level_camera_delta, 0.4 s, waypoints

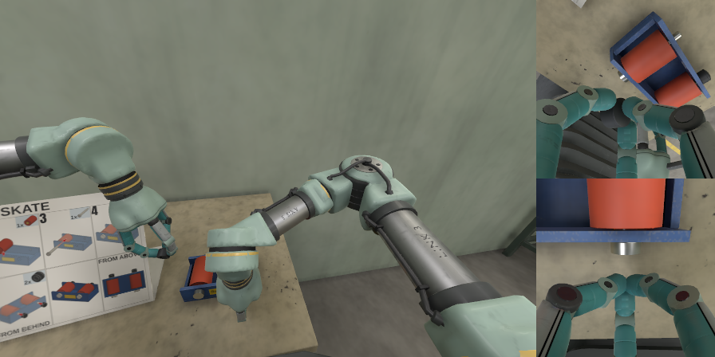R -61 468 235, -2 98 17, 93 9 -36, 0, tips 0 -7 146, 6 5 147, -7 4 147. L -232 328 276, 20 98 -1, 3 0 100, 14, tips 0 6 145, 17 -8 146, -19 -9 146. Base. Camera 514, 0 48 88, 100 0 0

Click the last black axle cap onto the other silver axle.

R497497500500500501500t500504499i496497498m505497497 L567554580467492513486t500491495i482507491m518507491 B500500500
